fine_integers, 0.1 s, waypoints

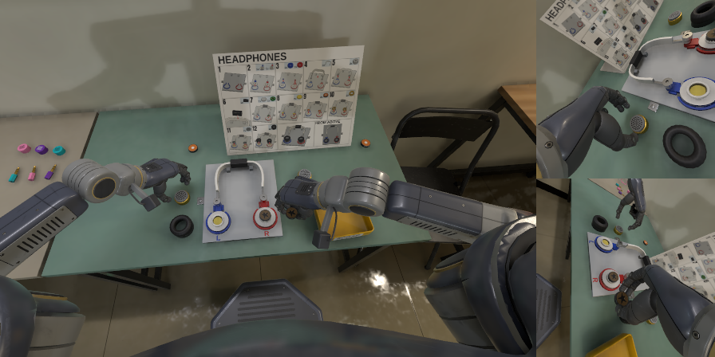R 324 -87 886, 1 0 -100, 60 80 1, 24, tips 16 27 124, 24 66 125, 6 65 125, -10 43 56, -22 42 50. L 429 223 861, 0 0 -100, -81 59 0, 51, tips 15 -13 124, 23 -80 125, 6 -80 125, -10 -40 66, -21 -40 59. Base. Head -5 60. Camera 99 -6 1455, 50 -4 -87, -9 -100 0
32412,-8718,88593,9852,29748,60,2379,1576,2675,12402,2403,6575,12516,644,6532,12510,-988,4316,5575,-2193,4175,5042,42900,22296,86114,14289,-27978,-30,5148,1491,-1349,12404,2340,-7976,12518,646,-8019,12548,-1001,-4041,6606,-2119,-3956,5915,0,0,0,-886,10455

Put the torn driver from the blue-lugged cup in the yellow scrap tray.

31910,-14760,88569,10370,29666,-10,955,1615,3939,12050,2282,5812,12322,623,5934,12299,-1002,4253,5604,-2156,4178,5033,42892,22373,86081,14266,-27981,-37,5101,1487,-1269,12407,2435,-7999,12522,641,-8096,12545,-1006,-4048,6595,-2158,-3957,5853,-34,-1,-1,-850,10281
